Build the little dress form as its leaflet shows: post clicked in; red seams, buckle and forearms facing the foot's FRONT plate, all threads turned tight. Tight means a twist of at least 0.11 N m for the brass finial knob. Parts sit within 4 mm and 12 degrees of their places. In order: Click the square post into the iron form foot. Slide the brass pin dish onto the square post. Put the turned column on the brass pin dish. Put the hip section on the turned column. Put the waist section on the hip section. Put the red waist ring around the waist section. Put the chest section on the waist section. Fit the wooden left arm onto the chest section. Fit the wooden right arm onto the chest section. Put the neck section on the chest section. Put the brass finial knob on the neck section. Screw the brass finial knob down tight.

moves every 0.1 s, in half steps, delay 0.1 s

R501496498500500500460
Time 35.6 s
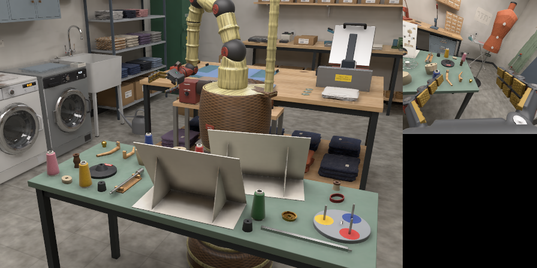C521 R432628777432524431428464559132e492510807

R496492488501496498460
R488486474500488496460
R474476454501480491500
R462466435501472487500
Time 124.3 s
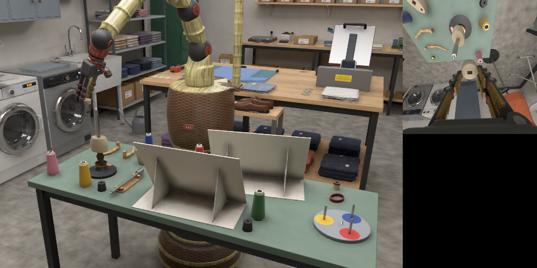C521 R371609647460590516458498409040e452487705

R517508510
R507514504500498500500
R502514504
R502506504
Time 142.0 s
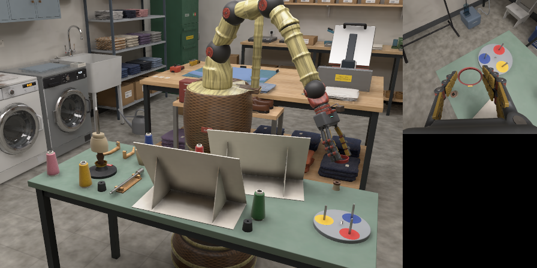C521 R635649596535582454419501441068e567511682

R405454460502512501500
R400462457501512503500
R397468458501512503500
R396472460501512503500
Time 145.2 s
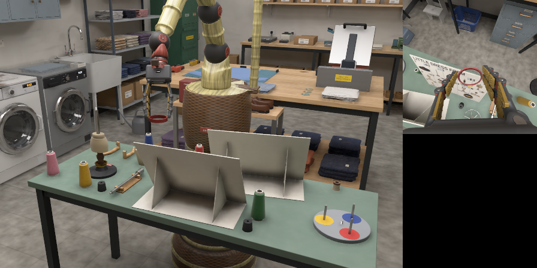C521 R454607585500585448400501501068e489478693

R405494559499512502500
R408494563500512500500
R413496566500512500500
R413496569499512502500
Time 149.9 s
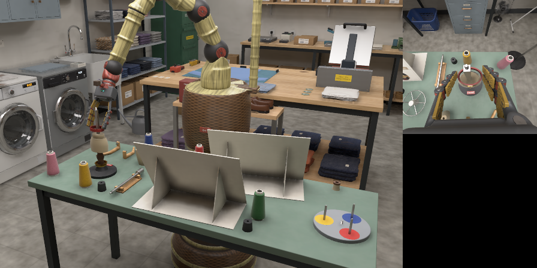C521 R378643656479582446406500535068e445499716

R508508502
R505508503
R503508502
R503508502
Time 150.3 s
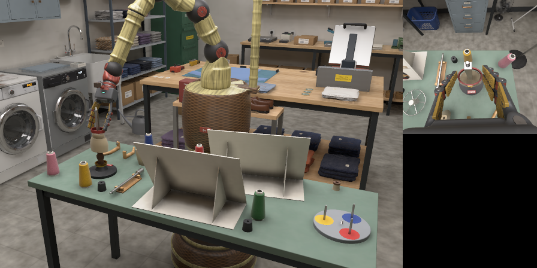C521 R379646656480582447406500535068e445500715

R503506502
R503504502
R503502502
R503502502
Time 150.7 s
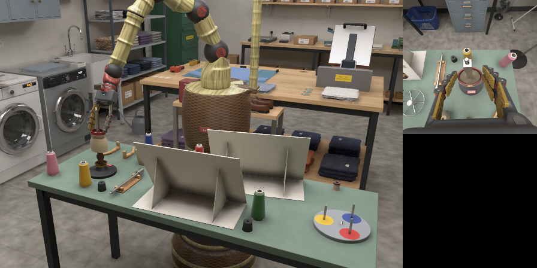C521 R379648656480582447406500535068e444501715

R502502501
R502502501
hold
hold
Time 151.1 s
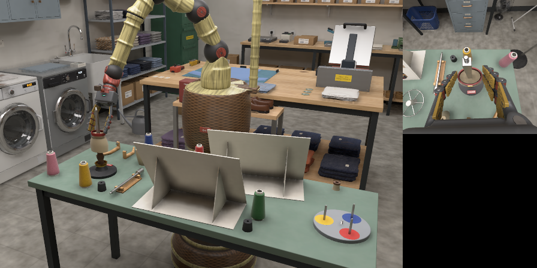C521 R379649656480582447406500535068e443502715

hold
R503504502
R503510502
R503512502
R502508501
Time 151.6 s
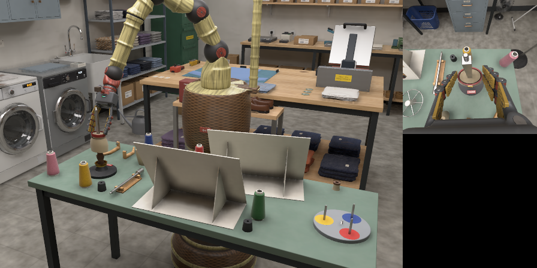C521 R379651656480582447406500535068e442503715

hold
R504496500500500500521
hold
hold
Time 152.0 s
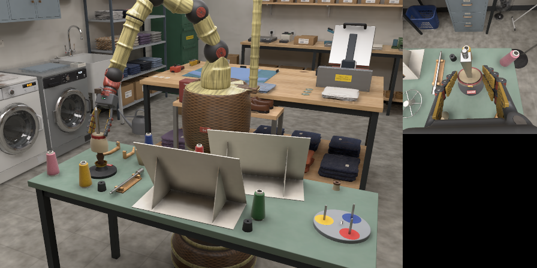C521 R379652656480582447406500535068e442504714

hold
hold
hold
R502496501
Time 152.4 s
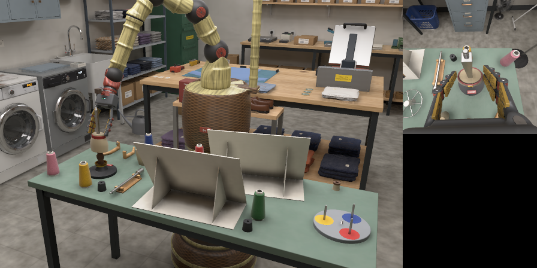C521 R379652656480582447406501535076e442504714

hold
hold
hold
R508478514
R514458527
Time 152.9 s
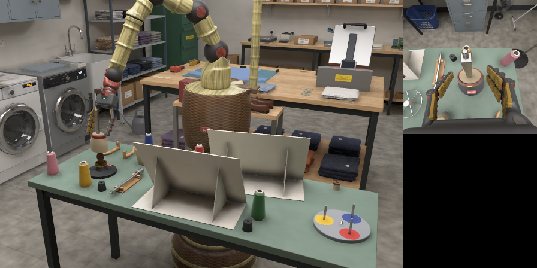C521 R379652656480582447406501535089e442504714

R520440540
R529438548500498500527
R544466548500488500500
R560506544501476498500
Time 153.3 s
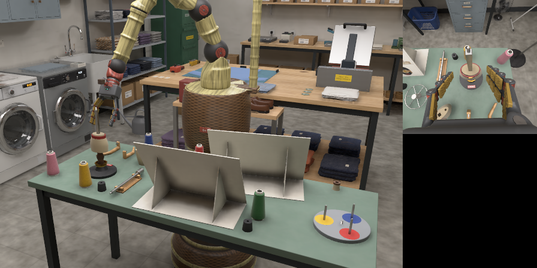C521 R382641664480582447406500535089e448495721

R573544538502468497500
R578564534502466497500
R581570533498466499500
R581568533496466500500
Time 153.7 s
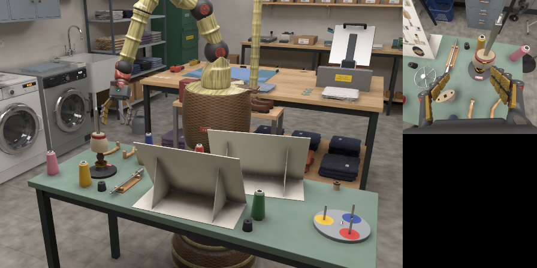C521 R397649672493583445401501514110e446497724

R582568534494468499500
R580568535493470500500
R573564533491472499500
R566556531491476499500
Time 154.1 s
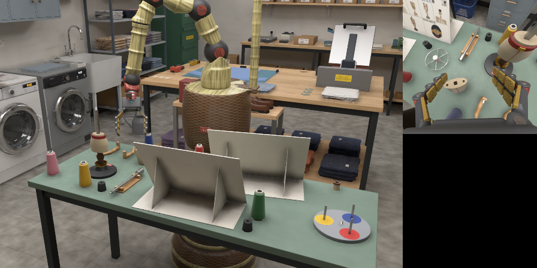C521 R414665679507580441401501489116e439509728

R549540523493482500500
R534524514495490501500
R516510508497496501500
R508502502500498500500
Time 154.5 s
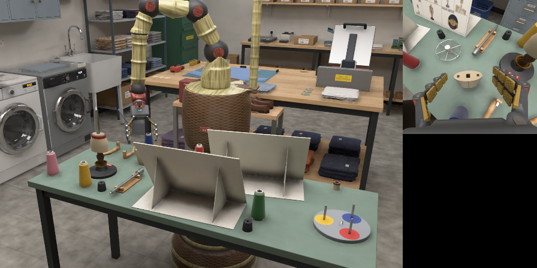C521 R424674684515577438403499475116e434519731

R502496501
hold
hold
hold
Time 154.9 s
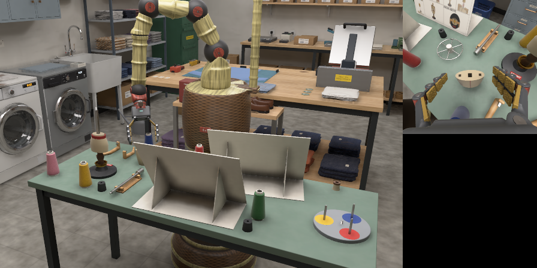C521 R425675684516577438403499474116e434519731

R504510498
R504524493
R505534491501500498500
R505538491
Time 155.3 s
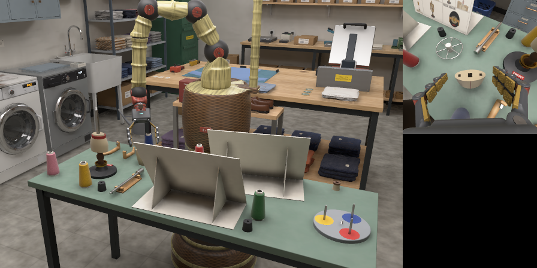C521 R425679683516577438403500474116e433522730

R506534494
R505524496
R504510498
hold
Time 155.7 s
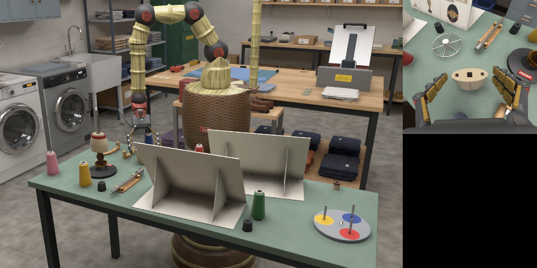C521 R426686682517577438403501474116e430529728

R502498501
R502498501500500500462
hold
R502496501
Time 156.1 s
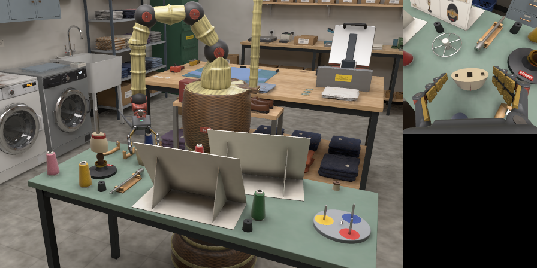C521 R426686681517577438403501474116e430530727

hold
hold
hold
hold
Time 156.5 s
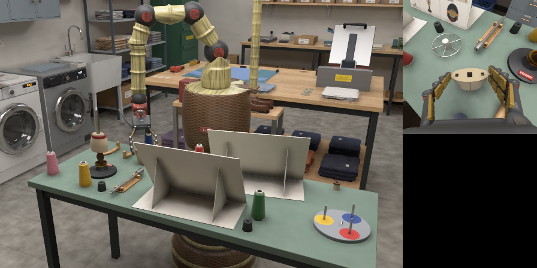C521 R426686681517577438403501474094e430530727

hold
hold
hold
hold
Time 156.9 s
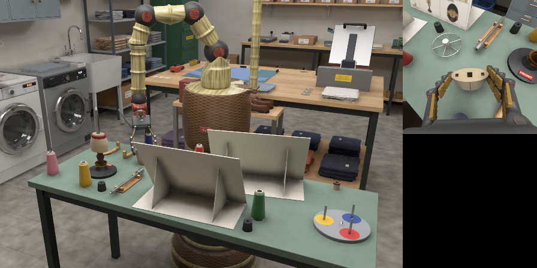C521 R426686681517577438403501474089e430530727

hold
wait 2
R502476501
R502452501
R503428502
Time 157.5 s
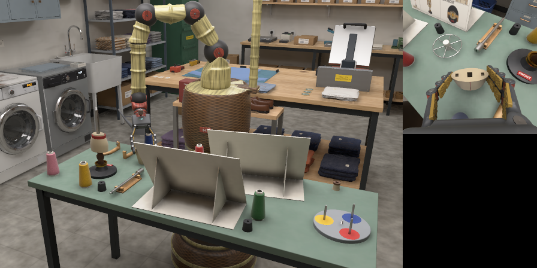C521 R426683681517577438403500475088e430528728

R504414500
R503402499
R503394499
R499388497
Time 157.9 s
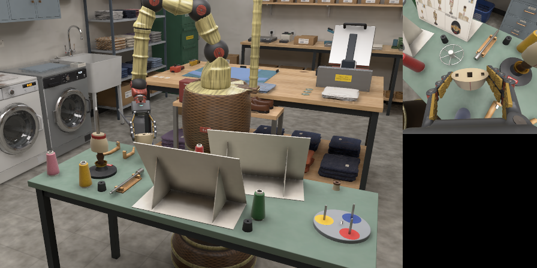C521 R426664681516577439403500475088e439512729

R493388493
R485390486501504498500
R479392480504510498500
R471396475504514498500
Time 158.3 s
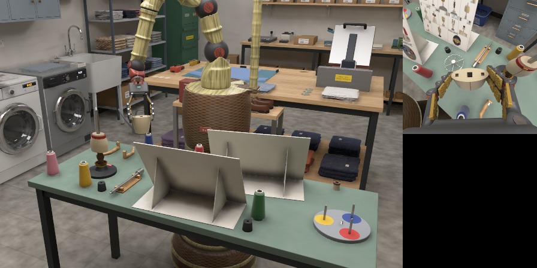C521 R423641679514578439403500478088e453493731

R462400470504514500500
R455404466506516501500
R453406462507518500500
R451410458503522499500
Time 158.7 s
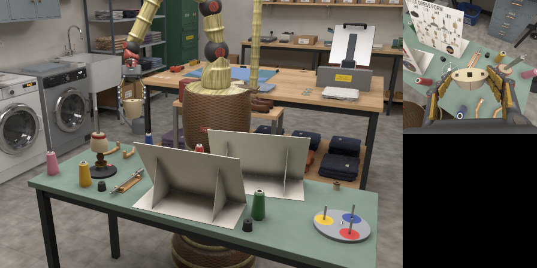C521 R414620672507581442401501490088e467480731

R445414455501524503500
R439424451500528504500
R432436447498530503500
R429458443496532502500
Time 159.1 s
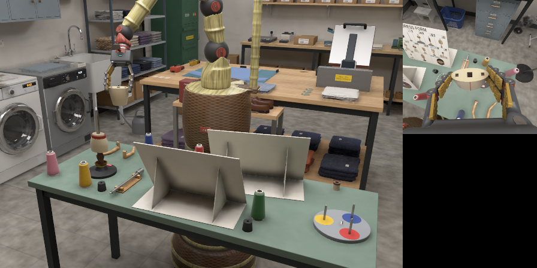C521 R401603661494582443400500510088e475473730

R431474441491532504500
R441488450491528504500
R458496465491522504500
R476504481493514503500
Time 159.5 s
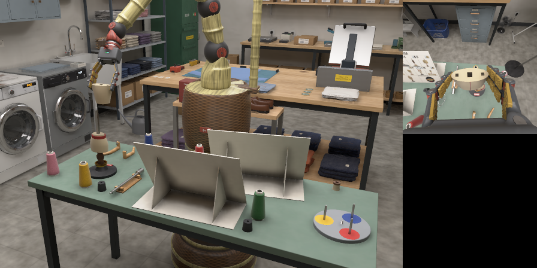C521 R387598649481579442405500531088e472475726

R491510492496508502500
R498514499
R502514501
R502508501
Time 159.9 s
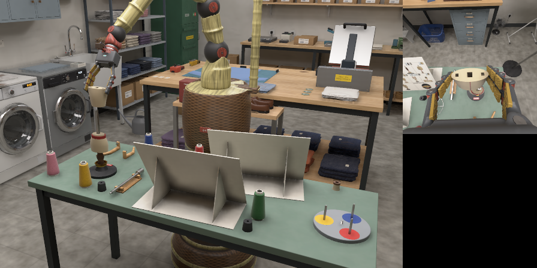C521 R384601647477577441407500536088e470477723

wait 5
R503496502
hold
hold
R494498517
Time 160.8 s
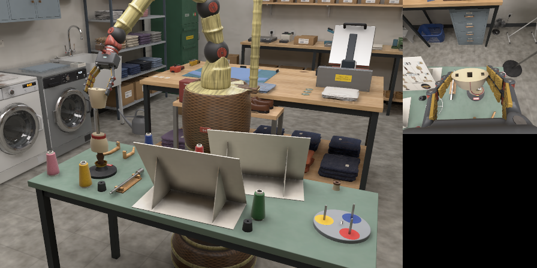C521 R384602647477577441407500536088e469478723

R486500531
R481500535497500501500
R483500532
R490500524
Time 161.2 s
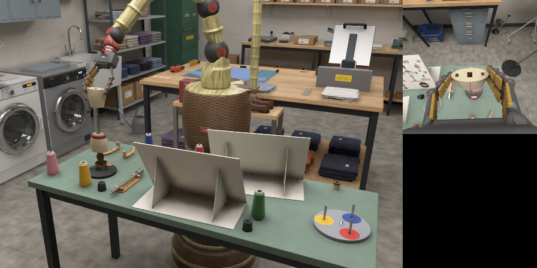C521 R381603652477577440407500536088e467478725

R496500514
R500504507
R502510504
R502514504
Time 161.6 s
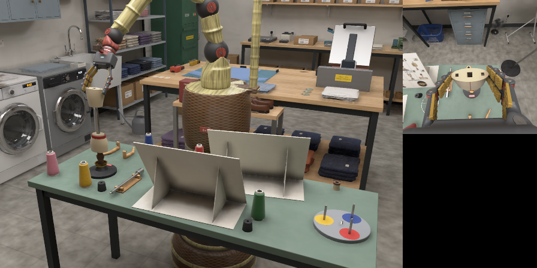C521 R379604655477577440407500536088e466479726

R502512504
R503508502
R503506502
R503504502
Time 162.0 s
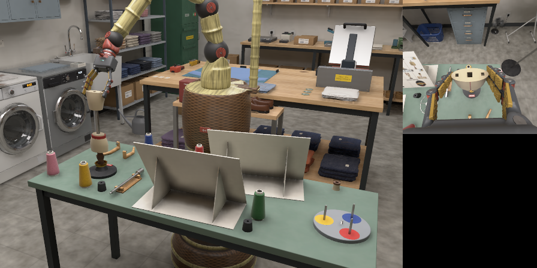C521 R379608656477577440407500536088e464481725

R502502501
R502502501
R502502501
R503500502
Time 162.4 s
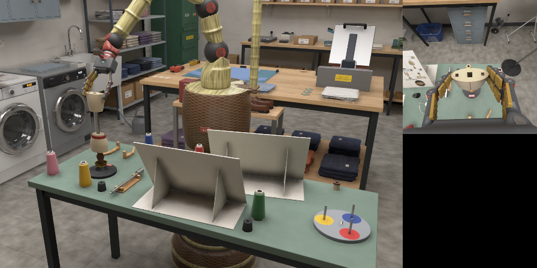C521 R379609656477577440407500536088e463481725

hold
hold
hold
R502518501
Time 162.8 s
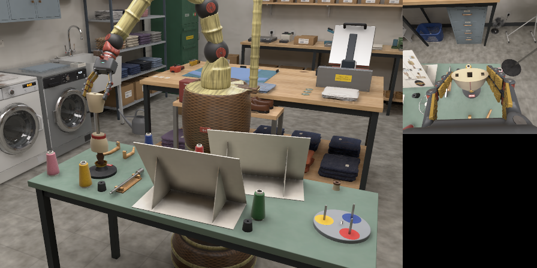C521 R379610656477577440407500536088e463482725

R502542501
R502560501
R502566504
R502568504e457544483
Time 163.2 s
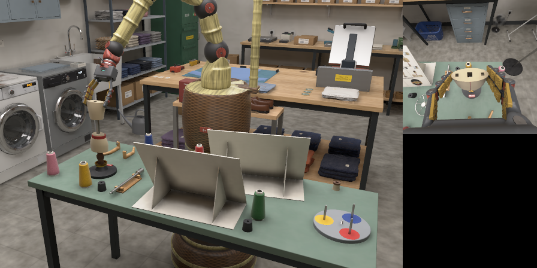C521 R378621655477577440407500535088e458486723

R503566502499500502500e458542481
R502550501
R502530504
R502514504
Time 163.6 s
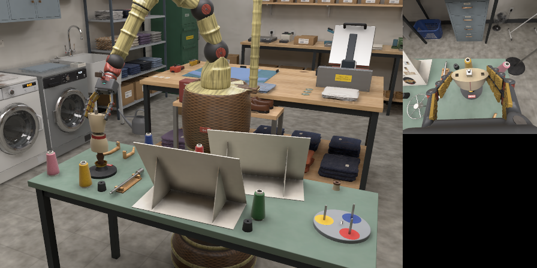C521 R378634656478577440406501535088e451494720

R503512502
R502506501
R502498501500500500522
hold
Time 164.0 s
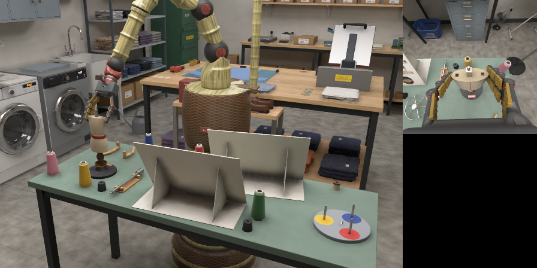C521 R379637656478577440406501535088e449497720

hold
hold
hold
hold
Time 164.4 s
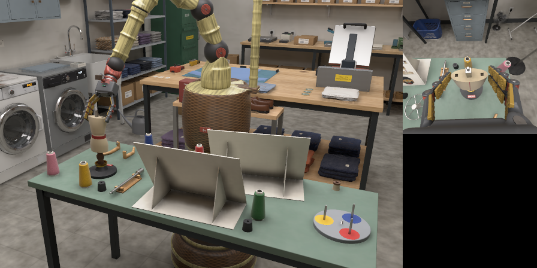C521 R378637656477576440407500536102e449497720

hold
hold
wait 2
R508482514
R513464529
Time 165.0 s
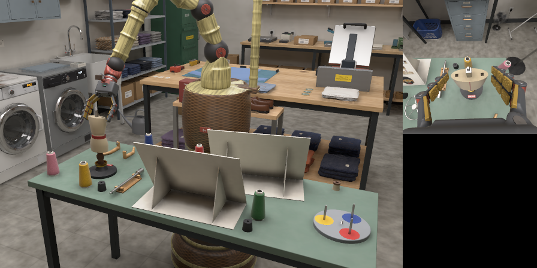C521 R378637656477577440407500536111e449497720

R519446542
R524444552502500501460
R526478561505502499460
R530524563509502496460
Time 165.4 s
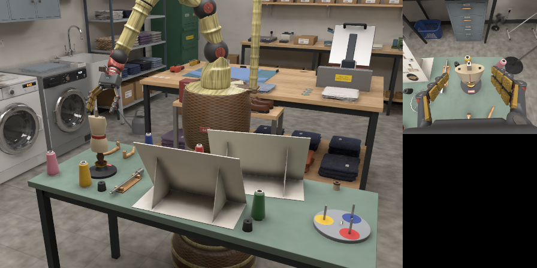C521 R382627664477576440407500536111e456489726

R528564557512504496500
R524584550514504497500
R526590546514504497460
R528588546515504495460
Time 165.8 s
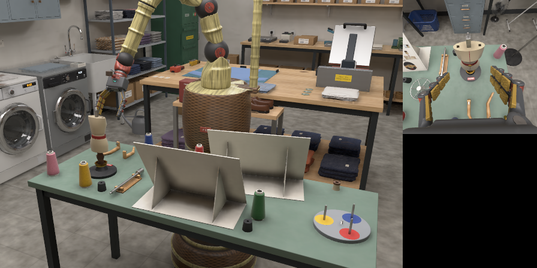C521 R387639676477582447407499538103e454492728

R530588547515504495460
R531588545515504495460
R531588545516504493463
R529588544516502493500
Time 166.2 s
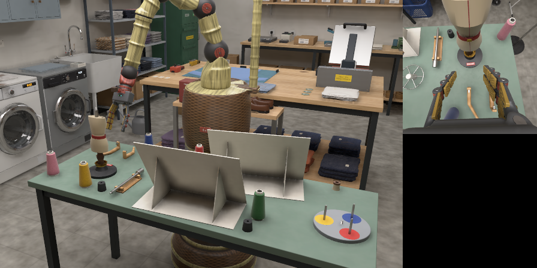C521 R393659686480588456408499540068e447502727

R527582540516502493500
R526570535515502495500
R519550526511500497500
R513530517507500497500
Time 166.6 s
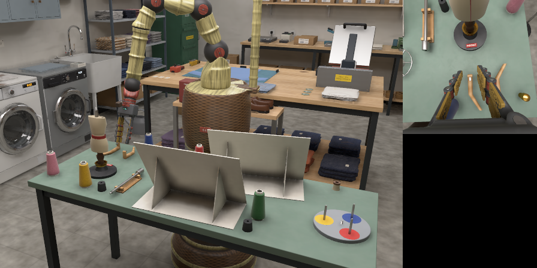C521 R398678694484593466409500541040e440514726

R506512509
hold
hold
hold
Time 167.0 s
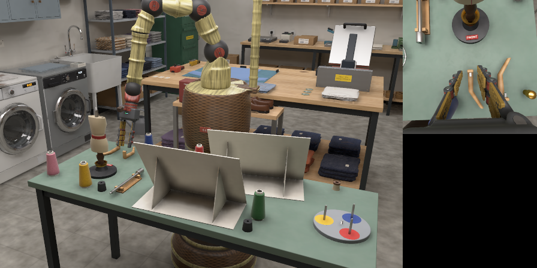C521 R400683697486594469409500541040e439517726

hold
R503514499
R501532498
R499542497
